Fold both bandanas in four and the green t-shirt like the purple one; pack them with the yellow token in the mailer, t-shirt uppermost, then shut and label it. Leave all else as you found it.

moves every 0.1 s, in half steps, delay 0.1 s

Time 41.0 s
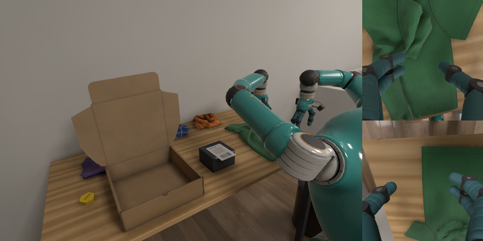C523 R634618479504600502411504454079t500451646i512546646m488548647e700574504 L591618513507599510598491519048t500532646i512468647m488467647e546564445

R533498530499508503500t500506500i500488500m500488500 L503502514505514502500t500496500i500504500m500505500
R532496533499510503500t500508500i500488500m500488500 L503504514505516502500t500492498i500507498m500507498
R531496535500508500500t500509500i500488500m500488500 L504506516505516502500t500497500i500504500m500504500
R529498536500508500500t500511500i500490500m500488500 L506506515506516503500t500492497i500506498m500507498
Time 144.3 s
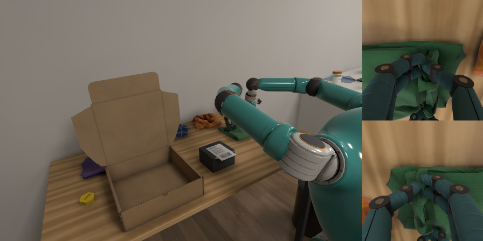C523 R582633536492598516542518411000t500489645i512503646m488505646e659580508 L552632520492599515458483589000t500508645i512495646m488494646e534567441

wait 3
L500500500
Rt500523487i500484491m500484491 Lt500479488i500517491m500516492
Rt500504496i500503498m500503498 Lt500498497i500498498m500498498
Rt500481500i500525501m500522501 Lt500522501i500478501m500477501
Rt500473501i500532501m500529502 Lt500530501i500471501m500473501
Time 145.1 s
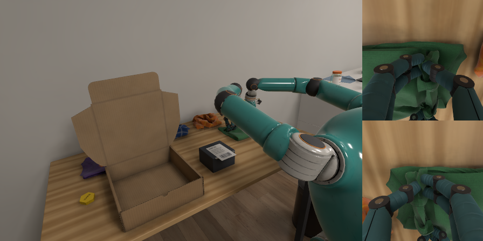C523 R582633536492598516541518411001t500489644i512507645m488507645e659580508 L552633520492599515458483589000t500509644i512493646m488491646e534567441

Rt500470501i500527501m500528501 Lt500530501i500473501m500473501
Rt500484500m500516500 Lt500515500m500486500
Rt500496500 Lt500504500
Rm500502500
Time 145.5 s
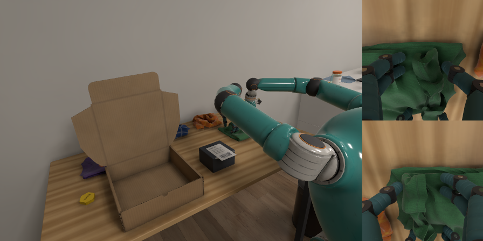C523 R582633536492598516541518411059t500460645i512536647m488536647e659580508 L552633520492599515458483589057t500539645i512465647m488464647e534567441

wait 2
R498500501 L499498503
hold
R499498503 L499500503
R499498503 L499500503
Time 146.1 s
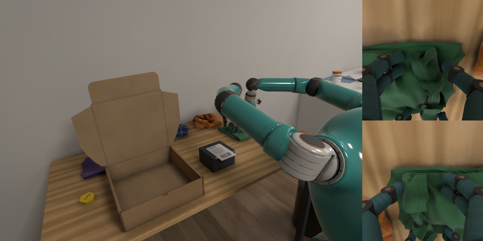C523 R582633536492598516542518411058t500461645i512537647m488537647e658580508 L552632520492599515458483589058t500538645i512463647m488463647e534567441

R499498503 L499500503
R499500503 L499498503
R499500503
R499500503 L499500503
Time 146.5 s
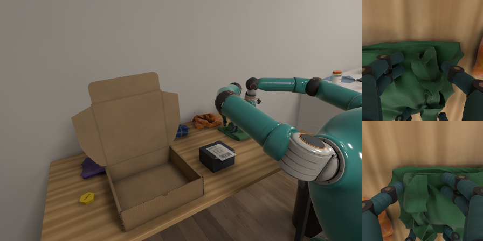C523 R582633537492598516542518411058t500461645i512537647m488537647e658580508 L552632521492599515458483589058t500538645i512463647m488463647e534568441

R499498503 L497500504
hold
R498500501 L498498501
R499500503 L498498501
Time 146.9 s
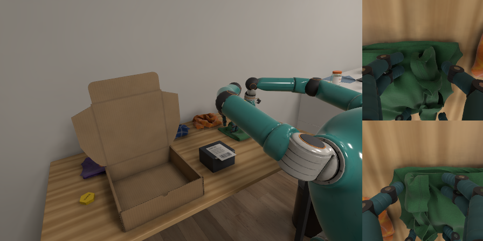C523 R581632537492598516542518411058t500461645i512537647m488537647e658580508 L552632521492599515458483589058t500538645i512463647m488463647e535568442

R497500504 L499498503
L499500503
R499498503 L499500503
R499498503 L499500503
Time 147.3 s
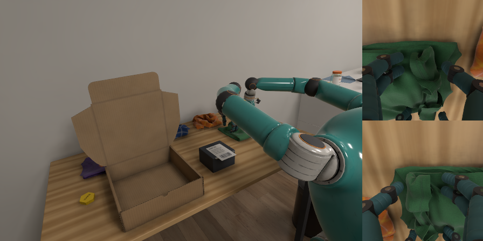C523 R581633538492598516541518411058t500461645i512537647m488537647e657580508 L552632522492599515458483589058t500538645i512463647m488463647e535568442

L499500503
R498500501 L499500503
R499500503
R499500503 L499500503
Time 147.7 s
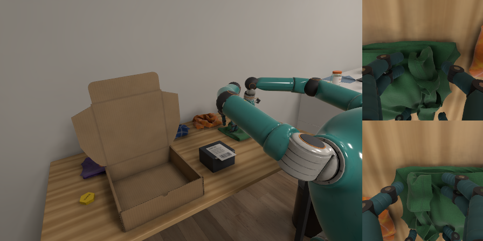C523 R581632538492598516541518411058t500461645i512537647m488537647e657580508 L551632522492599515458483589058t500538645i512463647m488463647e536568442

hold
hold
hold
R497500502 L499498503
R496498505 L498498505
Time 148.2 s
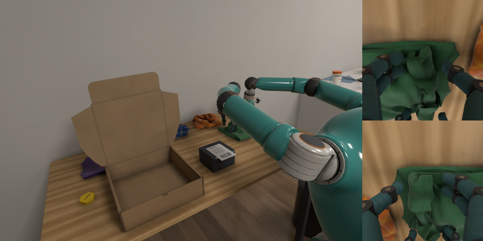C523 R581632539492598516541518411058t500461645i512537647m488537647e657580508 L551632523492599515458483589058t500538645i512463647m488463647e536569442

R493498508 L500498512
R490496510498500501500 L497498515
R487494514 L494496517501500502500
R489492517 L492494518
